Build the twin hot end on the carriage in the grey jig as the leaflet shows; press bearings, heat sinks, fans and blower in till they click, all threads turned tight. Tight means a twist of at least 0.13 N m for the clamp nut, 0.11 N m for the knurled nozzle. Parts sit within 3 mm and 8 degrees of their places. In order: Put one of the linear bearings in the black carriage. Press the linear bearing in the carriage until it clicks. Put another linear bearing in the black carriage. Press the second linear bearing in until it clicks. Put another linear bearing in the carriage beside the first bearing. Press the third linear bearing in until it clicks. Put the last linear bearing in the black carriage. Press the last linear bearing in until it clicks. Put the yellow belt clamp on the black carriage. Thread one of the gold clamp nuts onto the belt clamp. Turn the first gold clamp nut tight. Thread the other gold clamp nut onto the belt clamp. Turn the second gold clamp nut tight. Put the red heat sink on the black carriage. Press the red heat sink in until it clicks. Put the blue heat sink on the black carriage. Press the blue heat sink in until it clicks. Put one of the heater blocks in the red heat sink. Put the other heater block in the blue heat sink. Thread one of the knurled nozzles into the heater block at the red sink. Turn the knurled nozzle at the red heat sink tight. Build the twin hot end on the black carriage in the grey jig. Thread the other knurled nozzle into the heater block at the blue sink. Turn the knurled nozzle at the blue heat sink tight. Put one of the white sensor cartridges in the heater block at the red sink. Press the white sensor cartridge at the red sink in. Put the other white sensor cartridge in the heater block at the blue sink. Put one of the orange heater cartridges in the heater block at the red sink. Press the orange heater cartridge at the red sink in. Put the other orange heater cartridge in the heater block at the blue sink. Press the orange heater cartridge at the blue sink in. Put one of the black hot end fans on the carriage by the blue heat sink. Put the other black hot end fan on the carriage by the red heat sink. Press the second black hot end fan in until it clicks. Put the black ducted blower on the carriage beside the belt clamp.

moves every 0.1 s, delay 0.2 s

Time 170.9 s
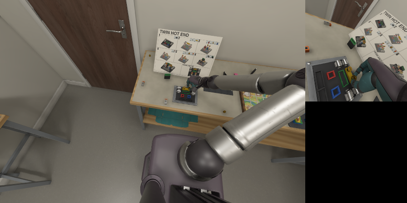C562 R564689375498600504455496589003t515535624i515561625m507545563r490542556l478542551e605572298

R499500499500515500500
R499500499500520500500
R499500499500522500500
R499500499500523500500
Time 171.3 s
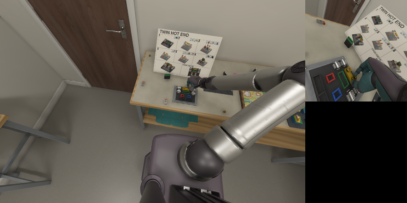C562 R564689375499600504467496594003t515535624i516561625m507545563r490542556l478542551e601569301

R500500499500524499500
R500500499500524499500
R500500499500524499500
R500500499500524500500
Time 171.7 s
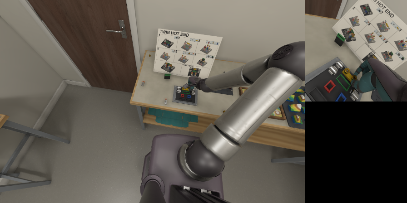C562 R564689375499600504491496600003t514535624i516561625m507545563r490542556l478542551e588562308

R499500499500524500500
R499500499500524500500
R500500499500523499500
R500500499500523499500
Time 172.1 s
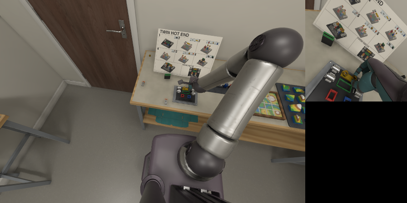C562 R564689375501600504525496597003t515535624i516561625m507545563r490542556l478542551e574558314

R500500500500524499500
R500500500500524500500
R500500499500524500500e472501508
R500500499500524500500
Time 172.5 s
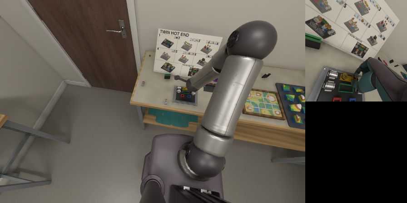C562 R564689375503600504552496585003t515535624i516561625m507545563r490542556l478542551e560556319

R500500499499522500500
R500500499499515500500
hold
R500500498500502500500
